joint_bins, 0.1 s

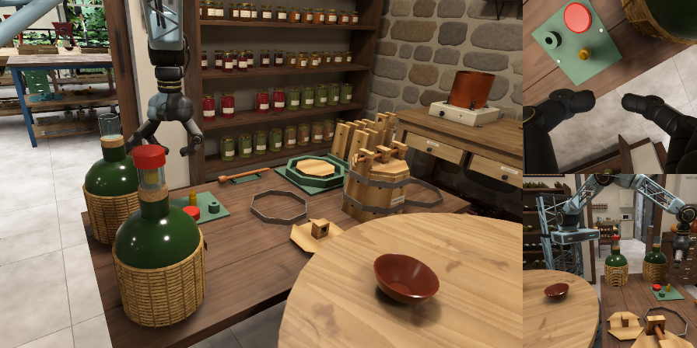R joints -2 58 28 72 -27 56 -73, 852 244 158, 0 1 -100, -27 96 1, 30, tips 0 -29 159, 30 125 157, 0 24 160, -30 125 157. Torso joints 541. Base. Camera 129 -244 517, 86 27 -44, 32 -95 5

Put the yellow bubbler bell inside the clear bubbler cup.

130 130 128 128 129 126 128 48 128 128 128 128 128 128 128 128 128 128 128 128 128 128 128 128
